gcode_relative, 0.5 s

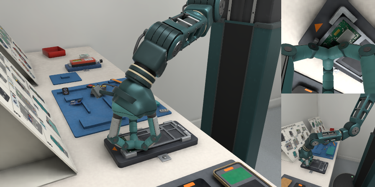R 497 110 21, 2 1 -100, -99 10 -2, 0, tips 0 -6 135, 6 3 135, -6 3 136. Base. Camera 807 496 369, -59 -70 -40, -76 65 0

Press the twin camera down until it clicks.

G91 G1 X3.7 Y1.0 Z12.6 A0.0 B0.0 C0.0 S19.1
